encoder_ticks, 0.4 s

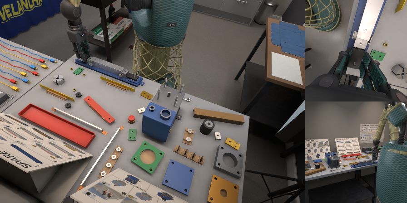R joints 166 13 -45 136 2 -24 -103, 374 -538 63, 0 0 -100, 82 -57 0, 31. Torso joints 549. Base. Camera 1212 -364 668, -60 18 -78, 19 98 8
3937,2198,1538,3599,2068,1769,874,31,549,0,0,2048

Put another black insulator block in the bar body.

3928,2208,1541,3601,2066,1786,875,22,549,0,0,2048
